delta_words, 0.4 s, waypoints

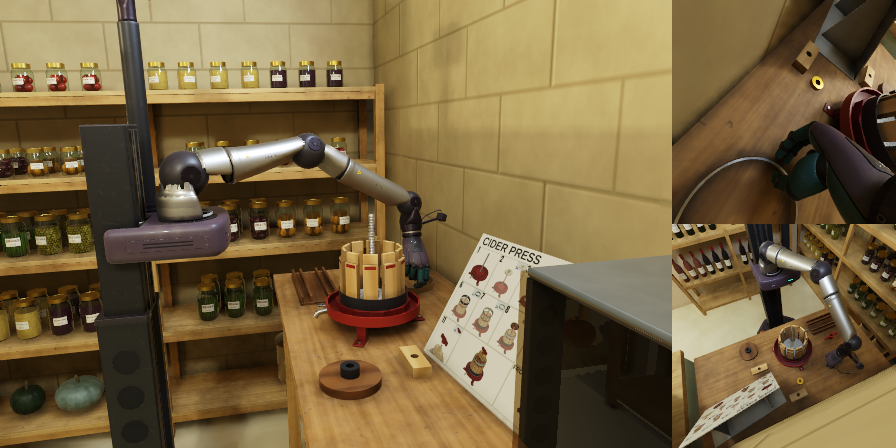R 234 471 1403, -7 93 35, 17 36 -92, 18, tips 15 31 124, 24 63 125, 6 63 126, -10 40 66, -21 39 60. Base. Camera 515, -1 20 98, 100 3 0

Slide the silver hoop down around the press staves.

R down 19 close 8t500504499i500499499m500497498r500500499l500500500
